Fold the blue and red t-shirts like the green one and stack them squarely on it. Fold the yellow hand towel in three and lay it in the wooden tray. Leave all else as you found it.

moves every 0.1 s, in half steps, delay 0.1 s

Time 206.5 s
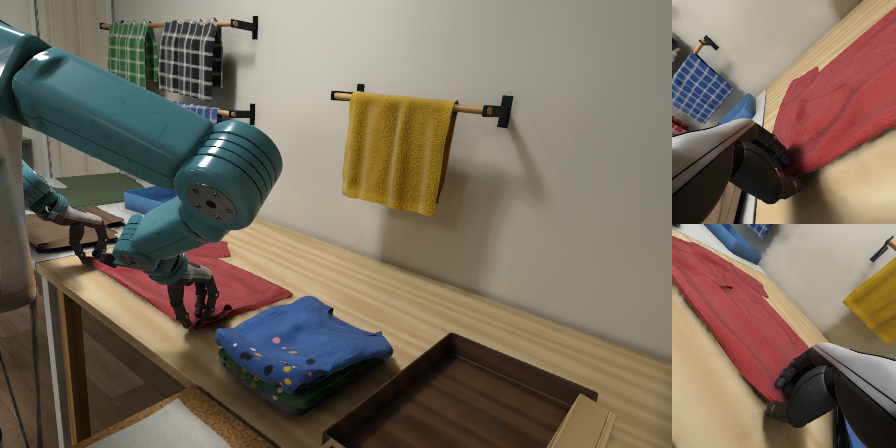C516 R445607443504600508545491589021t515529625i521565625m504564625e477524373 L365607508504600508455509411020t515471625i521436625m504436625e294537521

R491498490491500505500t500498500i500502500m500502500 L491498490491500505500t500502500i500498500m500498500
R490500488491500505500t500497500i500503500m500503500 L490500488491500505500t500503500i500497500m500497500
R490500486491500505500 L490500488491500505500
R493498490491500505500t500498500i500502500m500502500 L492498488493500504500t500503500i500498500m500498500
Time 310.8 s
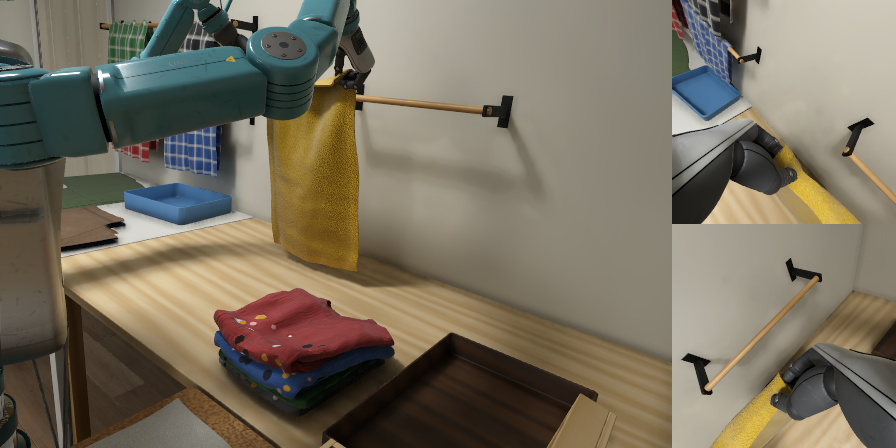C516 R506492504466549580581559498000t516541623i521555625m504553623e485496408 L461492540585550484519441421000t516458623i521443625m504445623e384513519

hold
L500500500
hold
hold
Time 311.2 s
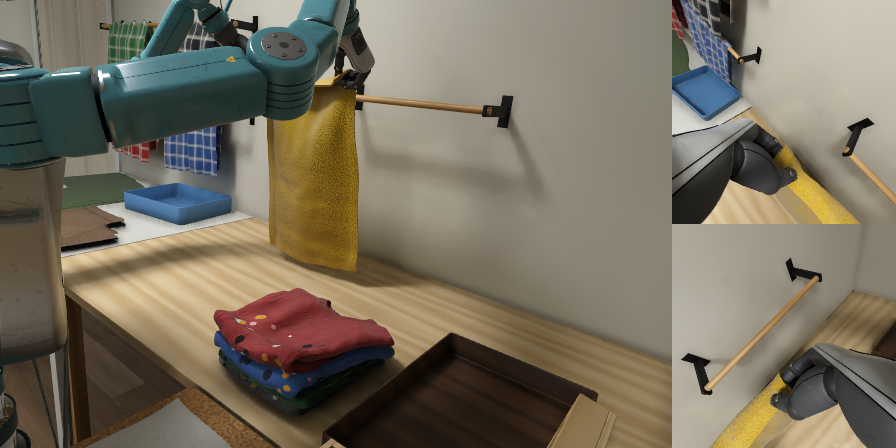C516 R506492504466549580581559498000t516541623i521555625m504553623e485496408 L461492540585550484519441421000t516458623i521443625m504445623e384513519

hold
hold
hold
hold
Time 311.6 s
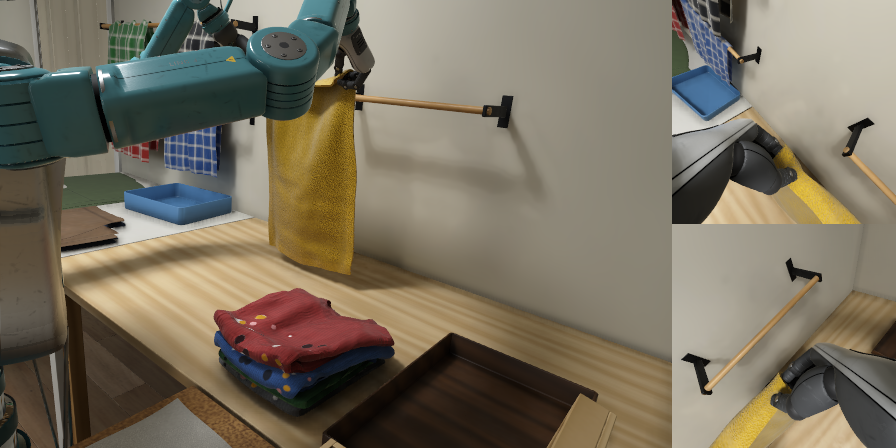C516 R506492504466549580581559498000t516541623i521555625m504553623e485496408 L461492540585550484519441421000t516458623i521443625m504445623e384513519

hold
hold
hold
hold
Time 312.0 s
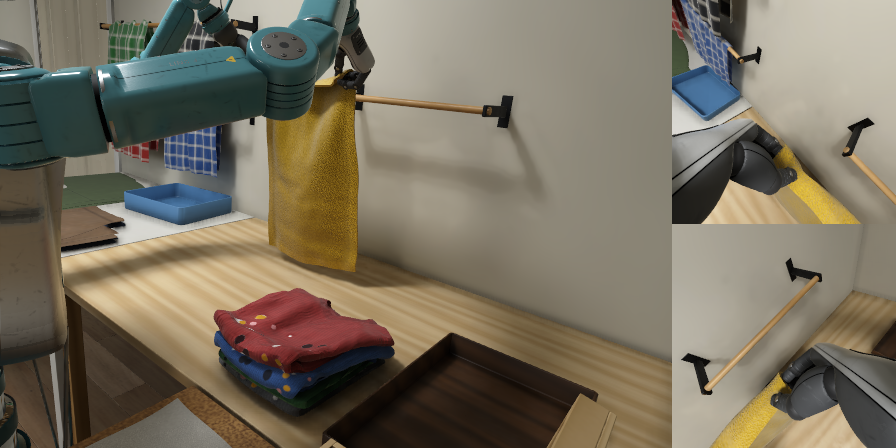C516 R506492504466549580581559498000t516541623i521555625m504553623e485496408 L461492540585550484519441421000t516458623i521443625m504445623e384513519

hold
hold
hold
hold
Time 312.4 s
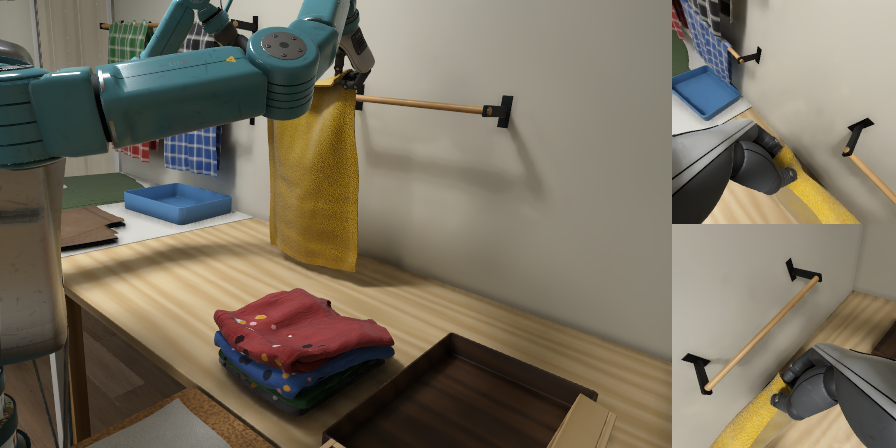C516 R506492504466549580581559498000t516541623i521555625m504553623e485496408 L461492540585550484519441421000t516458623i521443625m504445623e384513519

hold
hold
hold
hold
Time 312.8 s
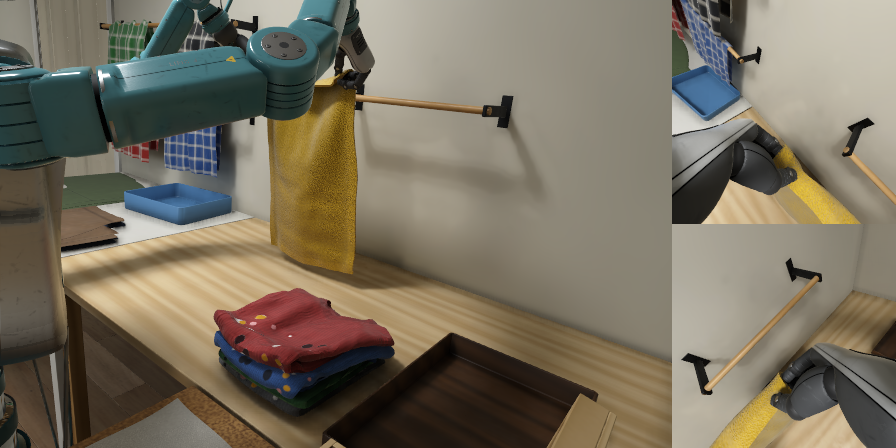C516 R506492504466549580581559498000t516541623i521555625m504553623e485496408 L461492540585550484519441421000t516458623i521443625m504445623e384513519

hold
hold
hold
hold
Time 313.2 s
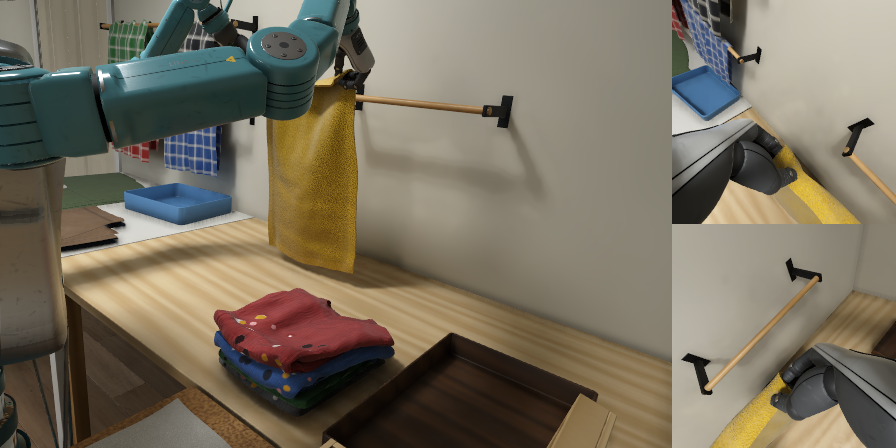C516 R506492504466549580581559498000t516541623i521555625m504553623e485496408 L461492540585550484519441421000t516458623i521443625m504445623e384513519

hold
hold
hold
hold
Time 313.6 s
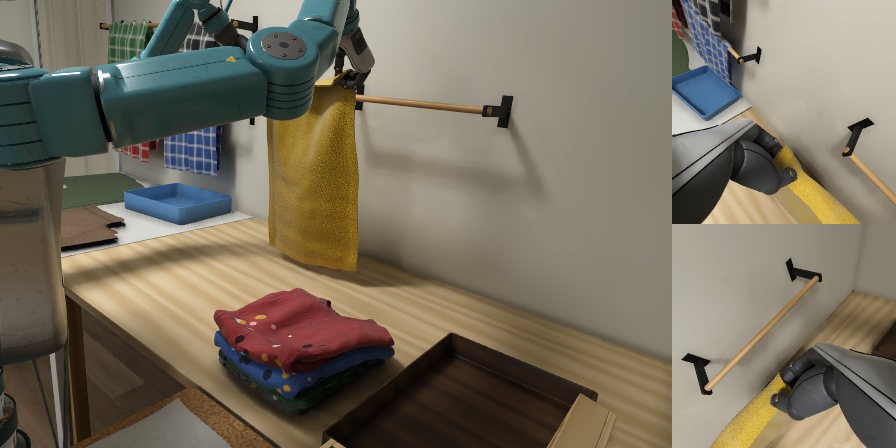C516 R506492504466549580581559498000t516541623i521555625m504553623e485496408 L461492540585550484519441421000t516458623i521443625m504445623e384513519

hold
hold
hold
hold
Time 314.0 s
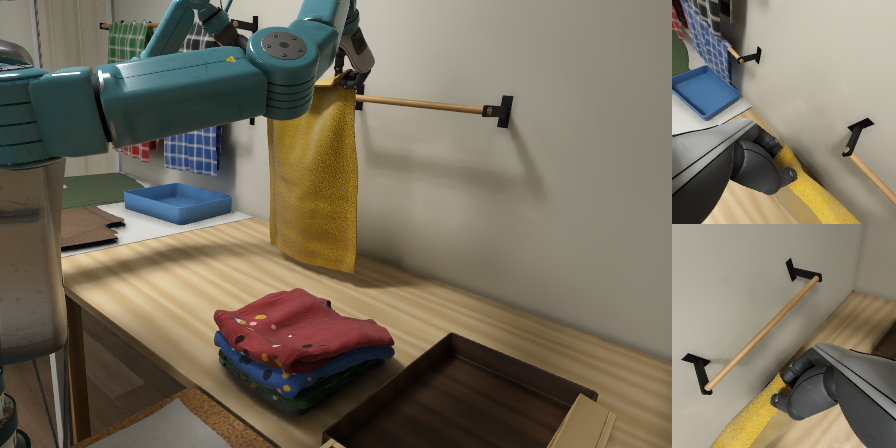C516 R506492504466549580581559498000t516541623i521555625m504553623e485496408 L461492540585550484519441421000t516458623i521443625m504445623e384513519

hold
R505500511 L504498513
R511502522 L508496525e488484508
R513502528 L509496529e483478512
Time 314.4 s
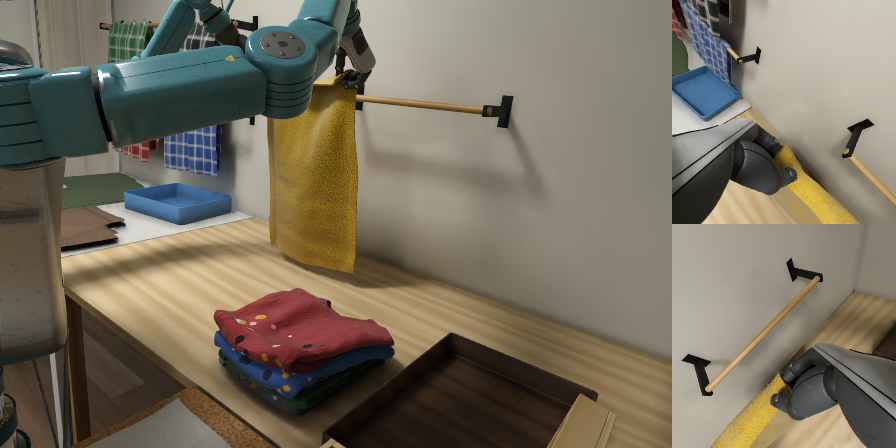C516 R507492505466549580581559498000t516541623i521555625m504553623e485495409 L461492542585550484519441421000t516458623i521443625m504445623e384513519

R510502524 L506498527e486484509
R508504519 L504498520e489490505
R507508515 L503498516e489490505
R505508511501502498500 L502498512
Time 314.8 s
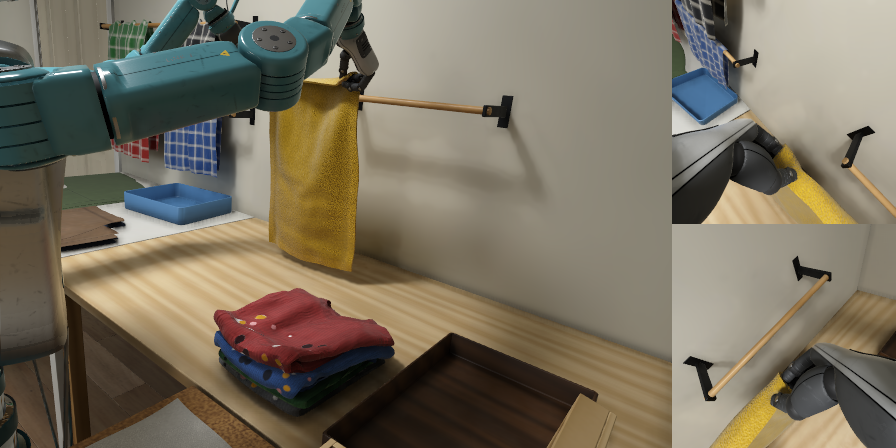C516 R509493510466549580581559498000t516541623i521555625m504553623e481494414 L463492547585550484519441421000t516458623i521443625m504445623e381509521

R500508508 L500500508
R499512502500500500500 L499504504
R496518501 L498512501
R497522497499500502500 L495520497
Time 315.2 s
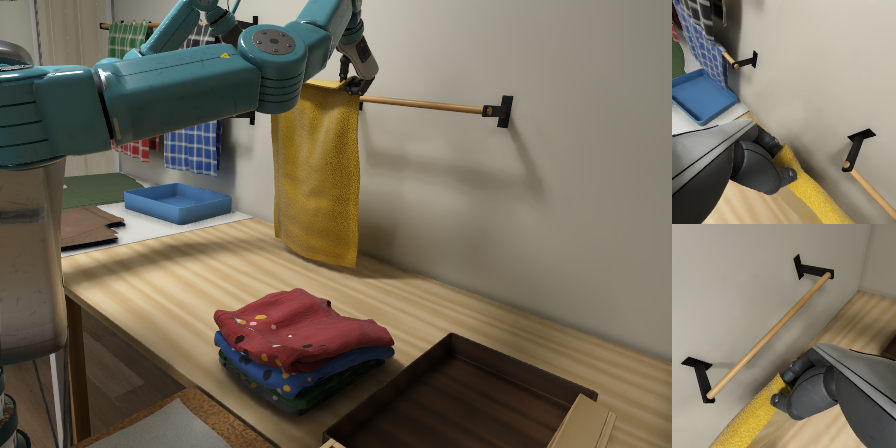C516 R509496511466549580581558498000t516541623i521555625m504553623e481494415 L463492549585550484519441421000t516458623i521443625m504445623e380508521

R494526495497500503500 L493526496498500501500
R494528494 L492532494497500503500
R493530492496500501500 L491532492495500504500
R491530486495500504500 L490530488495500504500
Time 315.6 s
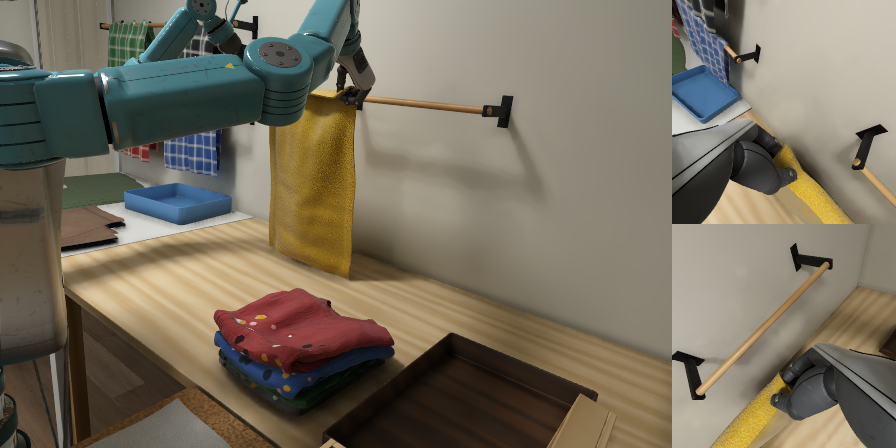C516 R508501510466550579580560497000t516541623i521555625m504553623e483498413 L461498548585550483520440422000t516458623i521443625m504445623e379513522

R488526483495500504500 L489528485497500503500
R483526480495500504500 L483526480497500503500
R480528477495500504500 L480528477495500504500e480520510
R479530473495500506500 L480528475493500504500e473514515
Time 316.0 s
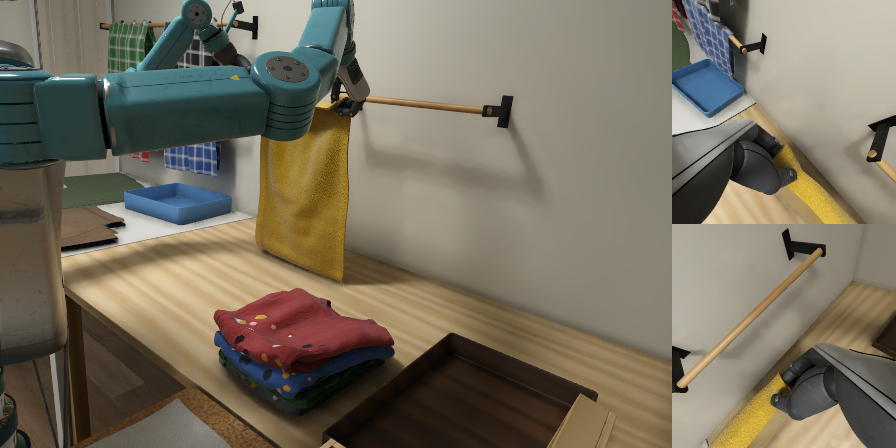C516 R505507507465552578579561495000t516541623i521555625m504553623e486503410 L458504544584551482521438424000t516458623i521443625m504445623e377518523

R479530473495498506500 L479530473494500506500e471512515
R479532473493498504500e515516473 L479532473494500506500e471512515
R479532473493500504500 L477534473494500506500e469510516
R479534471494500506500 L477534473494502506500e469510514
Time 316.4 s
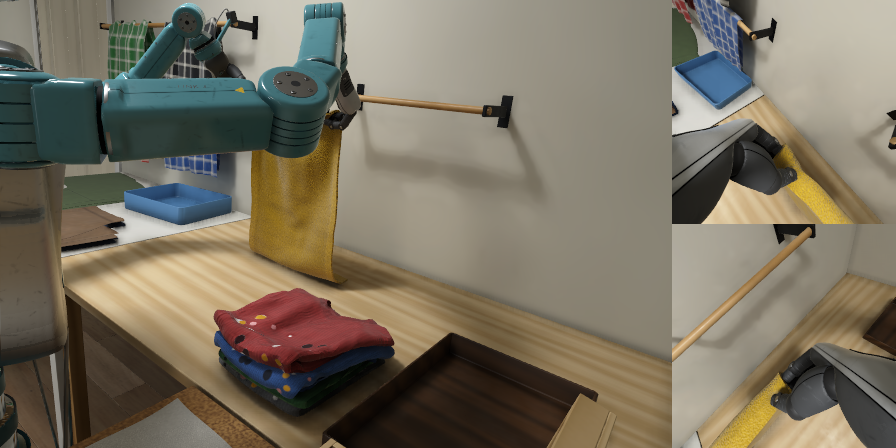C516 R500514501463554575577564492000t516541623i521555625m504553623e489508404 L454511538582554480524436427000t516458623i521443625m504445623e372521526

R477536472494500506500 L477534472494502506500e468510512
R477536472492500507500 L476536470492500507500e468510512
R476538470492500507500 L474538470492500507500e468508512
R476540470492498507500 L474540470492500507500e466506512
